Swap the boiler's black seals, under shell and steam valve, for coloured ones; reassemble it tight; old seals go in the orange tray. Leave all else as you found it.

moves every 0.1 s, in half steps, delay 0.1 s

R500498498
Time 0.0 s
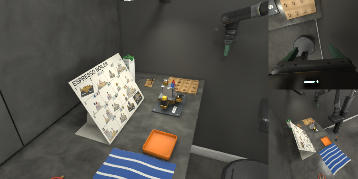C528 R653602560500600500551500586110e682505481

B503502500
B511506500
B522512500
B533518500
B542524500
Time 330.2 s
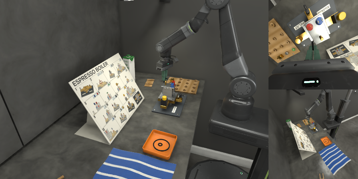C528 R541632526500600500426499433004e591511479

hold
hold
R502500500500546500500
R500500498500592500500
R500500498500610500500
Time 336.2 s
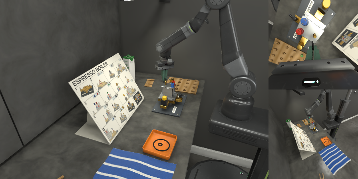C528 R541632525500600500404500474004e591511479

hold
hold
R502500500500548502500
R500500500500598502500
R500500500500620500500
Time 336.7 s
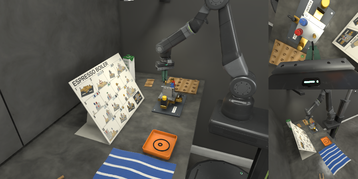C528 R541633525499600500401499486004e590511479

R500500500500620500500
R500500500500620500500
R500500500500620500500
R500500500500620500500
R500500500500620500500
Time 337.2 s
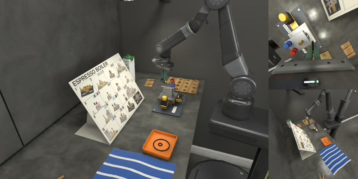C528 R540633526500600500443500582004e590511480

R500500500500620500500
R502500500500622502500
R502500500500622502500
R502500501500620500500
R502500501500620500500
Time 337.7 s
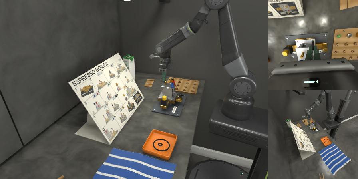C528 R540633526500600501549499587004e590511480

R502500500500620500500
R502500500500620500500
R502500500500620500500
R502500500500622500500
R502500500500622500500
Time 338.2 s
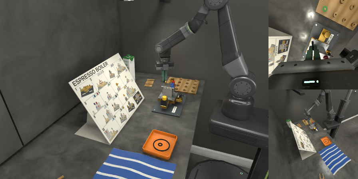C528 R541633526501600500600499496004e590511480

R502500500500620500500
R503500497502620500500
R501500498502620500500
R501500498500620500500
R501500498500620500500
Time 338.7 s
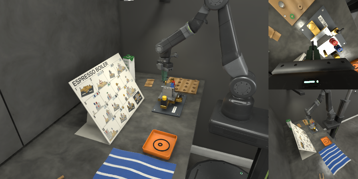C528 R541633526500600500541500409004e590511480

R501500498500612502500
R501492498500572502500
R502486500500520500500
R502488500500456500500
R500494500500406500500
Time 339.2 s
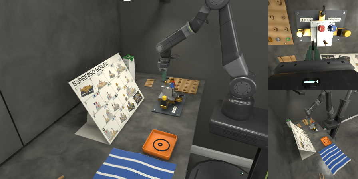C528 R541632526500600500468500405004e591511479

R500498500500384500500
R502500500500380500500
R502500500500380500500
R502498500500380500500
R500498500500380500500
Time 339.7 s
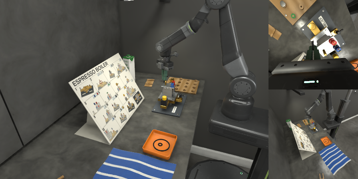C528 R541632526500600500562500421004e591511479

R500498500500380500500
R500498500500380500500
R502498500500378500500
R501500498500378500500
R500500498500380500500
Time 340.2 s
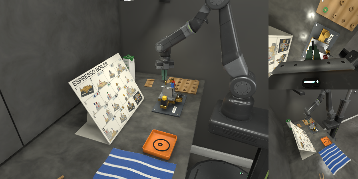C528 R541631526500600500598500521004e591511479

R500498498500380500500
R502498500500380500500
R502498500500380500500
R501500498502380500500
R501500498502380500500
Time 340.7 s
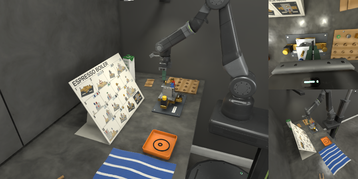C528 R540631526500600500525500597004e591511479

R501498498500380500500
R502498500500378500500
R502498500500378500500
R503498497500380500500
R503498497500380500500
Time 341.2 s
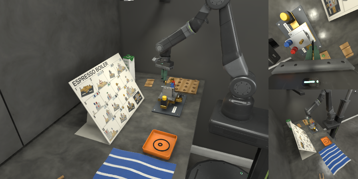C528 R540632526500600501424500565004e591511479

R502500500500380502500
R502502500500388500500
R502504500500428500500
R501506498
R502506500
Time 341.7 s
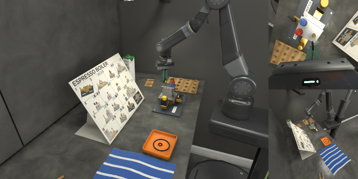C528 R541632526499600500403500475004e591511479

R502506500500500500500
hold
hold
R501500498500548502500
R500500498500598502500
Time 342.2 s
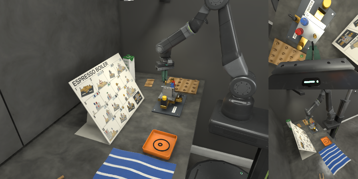C528 R541633525500600500403499477004e590511480

R500500500500620500500
R500500500500620500500
R500500500500620500500
R500500500500620500500
R500500500500620500500
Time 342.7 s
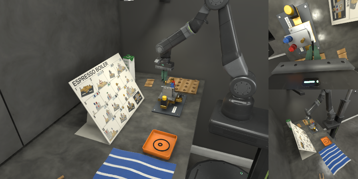C528 R540633525500600501426499568004e590511479

R500500500500620502500
R502500500500622502500
R502500501500622502500
R502500501500620500500
R502500501500620500500
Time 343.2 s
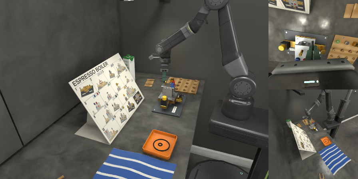C528 R540633526500600501528499596004e590511480

R502500500500620500500
R502500500500620500500
R502500500500620500500
R502500500500622500500
R502500500500622500500
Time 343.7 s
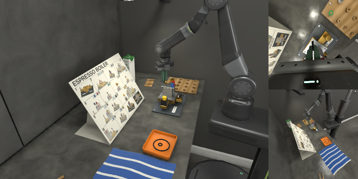C528 R541633526501600500598499518004e590511480

R502500500500620500500
R502500500500620500500
R501500498500620500500
R501500498502620500500
R501500498502620500500
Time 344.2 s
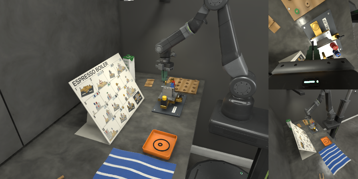C528 R541633526501600499560499420004e590511480

R501500498500620502500
R501498498500614502500
R501492498500572500500
R502486500500518500500
R502488500500456502500
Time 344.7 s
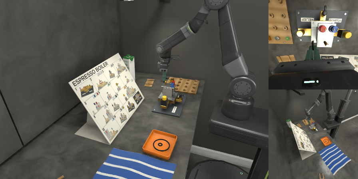C528 R541633526500600500468500405004e590511480

R502494500500410502500
R502498500500388500500
R500500500500384498500
R500500500500384500500
R500498500500386500500
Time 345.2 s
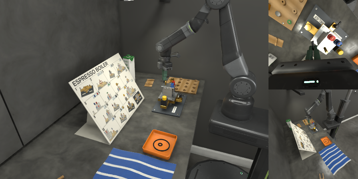C528 R541632526500600500541500409004e591511479

R502498500500386500500
R502498500500384500500
R502498500500384500500
R500498500500384500500
R500500498500384500500
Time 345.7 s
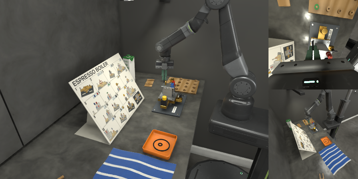C528 R541632526500600500600500491004e591511479

R500500498500384500500
R502498500500384500500
R502498500500384500500
R501498498500384500500
R501498498500384500500
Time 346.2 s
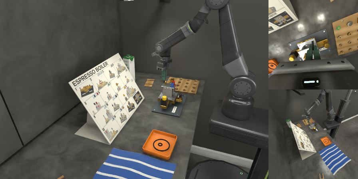C528 R540632526500600500546500589004e591511479

R501498498500384500500
R501500498500384500500
R501500498500384502500
R502502500500392502500
R502502500502430500500
